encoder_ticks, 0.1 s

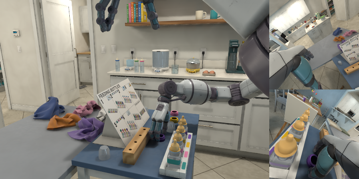R joints 59 43 -36 97 77 -74 -42, 696 -202 30, 0 -1 -100, 30 95 -1, 68, tips 21 13 153, 30 101 155, 6 102 155. L joints 121 46 -56 104 72 -104 49, 716 213 567, 0 0 -100, -100 0 0, 119, tips 22 14 152, 30 -130 154, 6 -130 154. Torso joints 465. Base. Camera 529 785 535, 29 -93 -25, -96 -29 -2
2719,2536,1639,3156,2927,1209,1573,68,21,13,153,30,101,155,6,102,155,3420,2575,1409,3230,2863,860,2606,119,22,14,152,30,-130,154,6,-130,154,465,0,0,2048

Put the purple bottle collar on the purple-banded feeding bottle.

2713,2534,1637,3152,2924,1216,1567,60,21,17,153,30,96,155,6,97,155,3420,2575,1409,3230,2863,860,2606,119,22,14,152,30,-130,154,6,-130,154,466,0,0,2048
